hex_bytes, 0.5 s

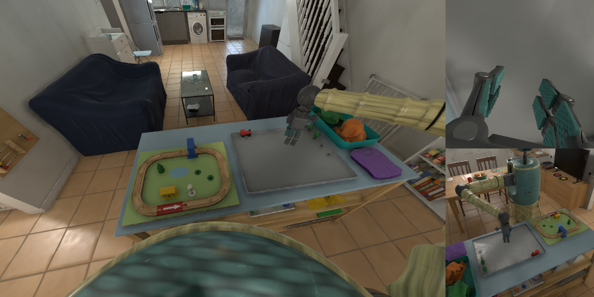R 353 534 569, -1 100 0, -29 -1 -96, 56. Base. Camera 661, 0 74 68, 100 0 0

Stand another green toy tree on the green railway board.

C583EF7EC80F80156F7FC800800800
